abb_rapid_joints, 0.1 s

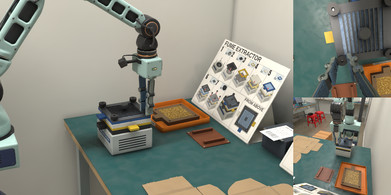R joints 2 29 2 95 -1 56 -7, 544 -2 153, 0 0 -100, -13 99 0, 25. Torso joints 325. Base. Camera -48 -1366 806, 37 85 -38, 92 -39 1
MoveAbsJ [1.8,28.6,2.1,95.2,-1.0,56.0,-6.7], vmax, fine, tool0;
g_MoveTo 24.6;
Set_torso [324.9];
Set_base [0.0,0.0,0.0];

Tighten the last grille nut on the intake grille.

MoveAbsJ [-2.8,28.4,-3.8,95.4,2.3,56.0,17.8], vmax, fine, tool0;
g_MoveTo 13.6;
Set_base [-0.1,-0.1,0.0];
